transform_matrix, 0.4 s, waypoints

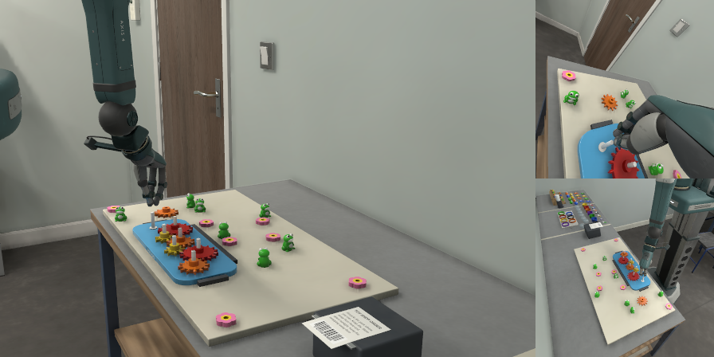R 394 348 96, 0 0 -100, 71 70 0, 0, tips 15 41 124, 24 50 126, 6 50 125. Base. Camera 212 -945 503, 32 91 -27, 94 -34 0
matrix: -0.701 0.713 0.000 0.394 0.713 0.701 -0.003 0.348 -0.002 -0.002 -1.000 0.096; gripper: 0.000; thumb: 0.015 0.041 0.124; index: 0.024 0.050 0.126; middle: 0.006 0.050 0.125
base: 0.000 0.000 0.000

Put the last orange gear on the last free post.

matrix: -0.700 0.715 0.001 0.411 0.715 0.700 -0.005 0.395 -0.005 -0.002 -1.000 0.096; gripper: 0.033; thumb: 0.015 0.022 0.125; index: 0.024 0.071 0.126; middle: 0.007 0.074 0.127
